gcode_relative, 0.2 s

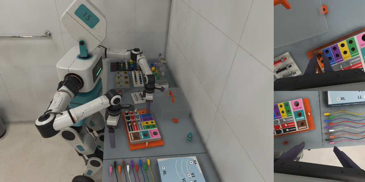R 340 -379 168, 0 0 -100, 0 -100 0, 128. L 485 -1 48, -1 0 -100, 8 -100 0, 24. Base. Camera 534 -1110 994, -10 81 -58, 99 13 2

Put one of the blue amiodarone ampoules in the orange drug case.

T2 G91 G1 X-0.2 Y0.1 Z13.2 A0.0 B0.0 C0.0 S30.0
